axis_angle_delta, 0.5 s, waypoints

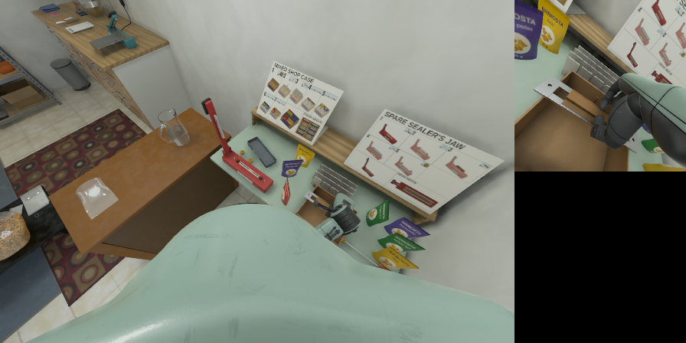R 319 -389 852, 1 0 -100, 68 -74 0, 5, tips 23 39 129, 25 71 130, 8 54 75, -13 52 67. Camera 97 -8 1644, 51 -6 -86, -12 -99 0

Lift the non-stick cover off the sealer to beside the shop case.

position: -0.1 0.1 -0.3; rotation: -0.82 -0.57 -0.08 0.6; gripper: 0.8; thumb: 0.0 -0.3 0.0; index: 0.0 0.2 0.0; middle: 0.0 0.0 0.1; ring: 0.0 -0.1 0.0
